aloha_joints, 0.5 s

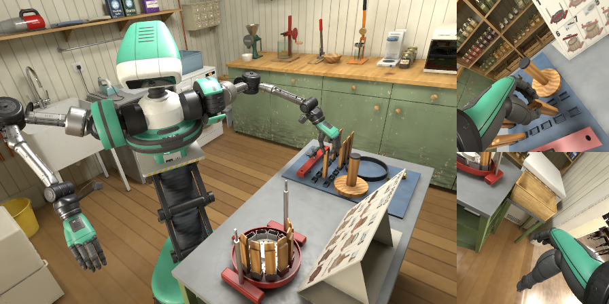R joints 25 117 -48 135 -118 19 -142, 367 -346 136, 0 -1 -100, 96 26 0, 96, tips 15 -12 123, 21 105 125, 4 106 125, -12 107 122, -28 104 102. L joints 100 125 -102 108 76 -45 15, 297 633 151, -1 0 -100, -89 -46 1, 19, tips 15 -30 125, 24 -63 125, 6 -65 125, -10 -40 66, -21 -39 60. Torso joints 255. Base. Camera 1110 -140 808, -81 30 -50, 41 91 -10
[1.737, 2.187, -1.788, 1.882, 1.332, -0.791, 0.262, 0.19, 0.015, -0.030, 0.125, 0.024, -0.063, 0.125, 0.006, -0.065, 0.125, -0.010, -0.040, 0.066, -0.021, -0.039, 0.060, 0.430, 2.039, -0.832, 2.360, -2.056, 0.337, -2.472, 1.00, 0.015, -0.012, 0.123, 0.021, 0.105, 0.125, 0.004, 0.106, 0.125, -0.012, 0.107, 0.122, -0.028, 0.104, 0.102, 0.255, 0.000, 0.000, 0.000]

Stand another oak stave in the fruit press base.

[1.774, 2.180, -1.867, 1.869, 1.287, -0.753, 0.276, 0.00, 0.015, -0.039, 0.123, 0.024, -0.058, 0.125, 0.006, -0.059, 0.124, -0.010, -0.040, 0.065, -0.021, -0.039, 0.060, 0.430, 2.024, -0.838, 2.355, -2.073, 0.344, -2.465, 1.00, 0.015, -0.012, 0.123, 0.021, 0.105, 0.125, 0.004, 0.106, 0.125, -0.013, 0.107, 0.122, -0.028, 0.104, 0.102, 0.258, 0.000, 0.000, 0.000]
